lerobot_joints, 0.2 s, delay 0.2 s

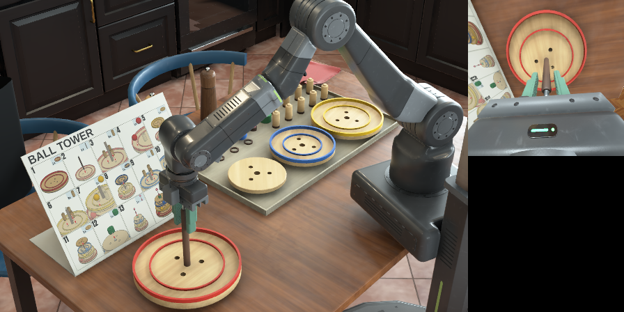R joints -90 53 67 0 59 163, 122 602 146, 0 0 -100, -95 -30 0, 32. Torso joints 478. Base. Camera -1067 1063 1152, 75 -37 -55, -44 -90 -1
{"j1.pos": -90.3, "j2.pos": 53.1, "j3.pos": 67.5, "j4.pos": -0.2, "j5.pos": 59.1, "j6.pos": 163.1, "grip.pos": 29, "t1.pos": 478.4, "forward.pos": 0.0, "left.pos": 0.0, "turn_left.pos": 0.0}

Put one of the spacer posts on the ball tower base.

{"j1.pos": -90.4, "j2.pos": 48.9, "j3.pos": 65.6, "j4.pos": -0.2, "j5.pos": 65.1, "j6.pos": 163.1, "grip.pos": 29, "t1.pos": 478.4, "forward.pos": 0.0, "left.pos": 0.0, "turn_left.pos": 0.0}
